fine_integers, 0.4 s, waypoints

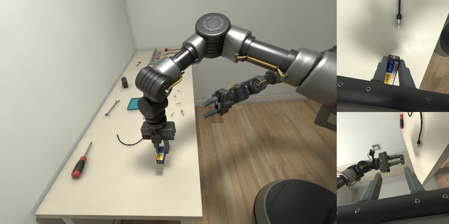R 482 305 124, 15 99 0, 0 0 -100, 50. L 474 561 90, 0 0 -100, -77 -64 0, 24. Camera 49 812 606, 66 -48 -58, -65 -75 -13
48181,30530,12438,-15664,1201,-1225,4997,47372,56066,8965,28388,-13407,54,2402

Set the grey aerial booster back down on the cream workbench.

48134,30475,12513,-15655,1217,-1238,4997,45700,61617,4859,25039,-19077,55,74
